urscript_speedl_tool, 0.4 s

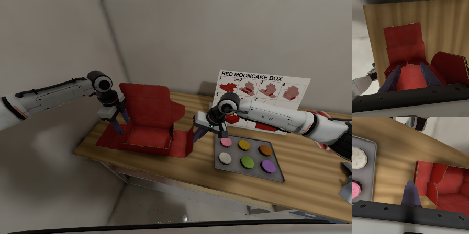R 89 504 308, -34 94 4, -93 -34 13, 0. L -263 476 365, 0 100 1, 14 -1 99, 65. Base. Head -2 48. Camera 1357, 0 74 67, 100 0 0

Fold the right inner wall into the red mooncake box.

speedl(in_tool([-0.001, -0.007, 0.087, 0.68, 0.00, 0.00]), a=5) # right
rq_move(255) # right
speedl(in_tool([0.000, 0.000, 0.000, 0.00, 0.00, 0.00]), a=5) # left
rq_move(124) # left
set_base([0.000, 0.000, 0.000])
set_head([0.00, 0.00])
